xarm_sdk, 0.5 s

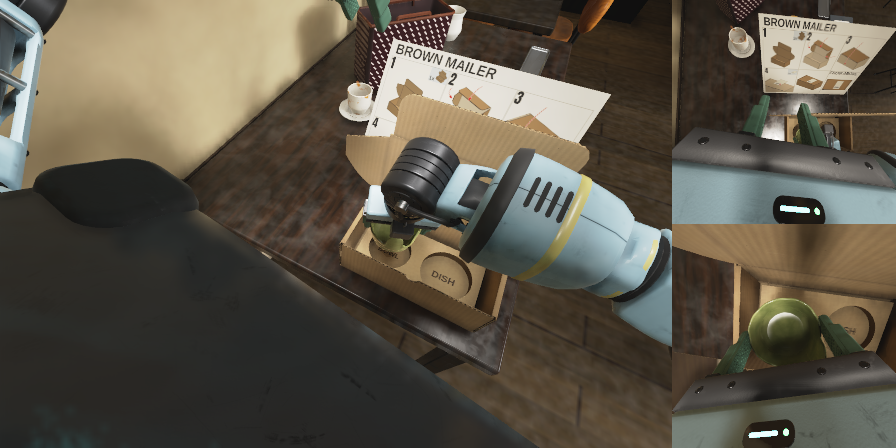R 484 117 117, 29 12 -95, 44 -90 1, 92. L 550 253 409, 59 -4 -81, -9 -100 -1, 40. Base. Head 35 57. Camera 182 40 566, 45 31 -84, 58 -82 0
right.set_servo_cartesian([484.1, 117.4, 117.5, 179.1, -18.3, 26.3])
right.set_gripper_position(710)
left.set_servo_cartesian([550.3, 253.4, 408.9, -179.2, -36.3, -5.6])
left.set_gripper_position(312)
base.move(0.0, 0.0, 0.0)
head.move(35.2, 56.9)

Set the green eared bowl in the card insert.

right.set_servo_cartesian([484.9, 116.8, 54.6, 179.1, -18.4, 26.3])
right.set_gripper_position(635)
left.set_servo_cartesian([550.1, 253.3, 409.0, -179.2, -36.3, -5.6])
base.move(0.0, 0.1, 0.0)
